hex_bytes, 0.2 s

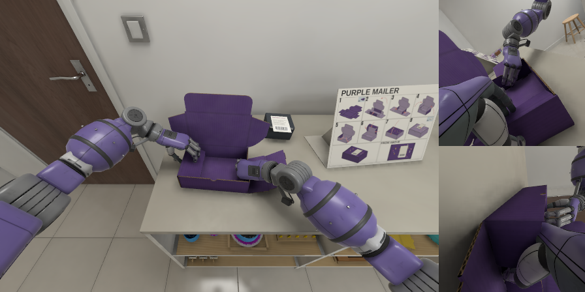R 100 502 370, 4 68 73, -100 3 3, 0, tips 16 39 124, 21 51 126, 3 50 125, -12 49 121. L -120 462 379, 23 97 0, -97 23 3, 43, tips 15 -19 124, 21 -76 125, 4 -78 125, -13 -74 122. Base. Head 0 46. Camera 522, 0 72 70, 100 0 0

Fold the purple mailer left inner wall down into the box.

800800800800800800FFF8008008008008008008008008008008008007C882389668F80F8B99718017EC80180281480180181D7FA800800800800800800800800
